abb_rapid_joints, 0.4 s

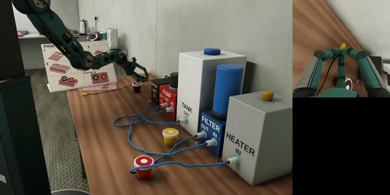R joints 6 34 62 -6 -50 102, 690 -171 57, 37 -73 -57, -64 -65 41, 4, tips 0 -11 152, 7 4 150, -10 6 152. Torso joints 661. Base. Camera -573 -801 450, 84 42 -35, 44 -90 0
MoveAbsJ [5.6,33.5,61.7,-5.7,-50.3,102.2], vmax, fine, tool0;
g_MoveTo 3.9;
Set_thumb [0.0,-10.9,151.8];
Set_index [7.4,4.3,150.1];
Set_middle [-9.8,5.7,151.9];
Set_torso [660.8];
Set_base [0.0,0.0,0.0];

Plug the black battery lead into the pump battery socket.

MoveAbsJ [5.6,33.7,62.1,-5.7,-50.9,102.2], vmax, fine, tool0;
g_MoveTo 0.0;
Set_thumb [0.0,-8.7,150.6];
Set_index [7.8,3.9,150.0];
Set_middle [-6.8,3.7,150.5];
Set_torso [701.6];
Set_base [0.1,0.0,0.0];
